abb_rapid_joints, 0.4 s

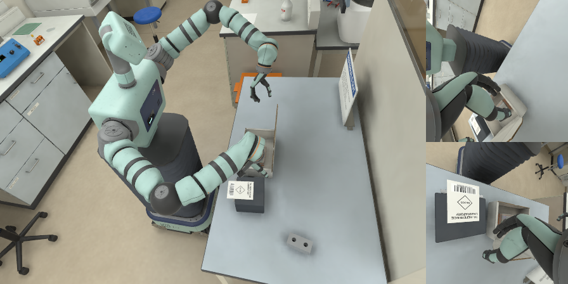R joints 83 56 -65 88 123 -89 -62, 570 -174 955, 51 -16 -84, -53 71 -46, 40, tips 13 13 105, 18 65 106, 3 66 105. L joints 118 61 -119 85 -54 77 -2, 540 195 981, 44 -35 -83, 90 17 40, 40, tips 12 -13 105, 18 -66 105, 3 -65 105. Torso joints 224. Base. Camera 620 -648 1762, -25 57 -78, 96 22 -16
T_ROB_R: MoveAbsJ [83.1,56.5,-65.2,88.4,122.9,-89.4,-62.1], vmax, fine, tool0;
T_ROB_R: g_MoveTo 39.8;
T_ROB_R: Set_thumb [12.5,13.2,104.6];
T_ROB_R: Set_index [17.6,65.4,105.6];
T_ROB_R: Set_middle [3.3,65.8,105.5];
T_ROB_L: MoveAbsJ [117.5,61.4,-119.3,85.2,-54.0,77.4,-2.4], vmax, fine, tool0;
T_ROB_L: g_MoveTo 40.0;
T_ROB_L: Set_thumb [12.5,-13.1,104.6];
T_ROB_L: Set_index [17.7,-65.9,105.2];
T_ROB_L: Set_middle [3.3,-65.3,105.2];
Set_torso [223.6];
Set_base [0.0,0.0,0.0];

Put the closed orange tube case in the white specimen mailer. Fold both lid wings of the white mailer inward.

T_ROB_R: MoveAbsJ [83.6,50.7,-63.0,75.8,136.0,-97.1,-73.5], vmax, fine, tool0;
T_ROB_R: g_MoveTo 40.0;
T_ROB_R: Set_thumb [12.6,12.6,104.6];
T_ROB_R: Set_middle [3.4,66.2,105.4];
T_ROB_L: MoveAbsJ [116.5,56.1,-119.8,80.4,-50.2,73.5,15.4], vmax, fine, tool0;
T_ROB_L: g_MoveTo 39.5;
T_ROB_L: Set_thumb [12.3,-13.3,104.7];
T_ROB_L: Set_index [17.6,-65.2,105.9];
T_ROB_L: Set_middle [3.3,-66.1,105.9];
Set_base [-0.1,-0.2,0.0];
